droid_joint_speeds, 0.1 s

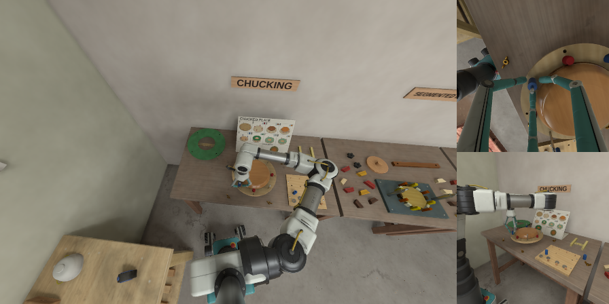R joints 90 52 -89 118 -92 90 -49, 412 -147 73, 0 1 -100, 44 -90 0, 32, tips 0 -22 200, 19 11 199, -20 11 199. Torso joints 328. Base. Head -10 58. Camera 91 -20 1004, 52 -9 -85, -17 -98 0

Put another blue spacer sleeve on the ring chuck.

[0.14, 0.00, 0.11, 0.02, 0.18, 0.15, 0.02, 0.82, 0.000, -0.010, 0.000, 0.011, 0.008, 0.000, 0.000, 0.000, 0.000, 0.000, 0.000, 0.000, 0.00, 0.00, 0.00]
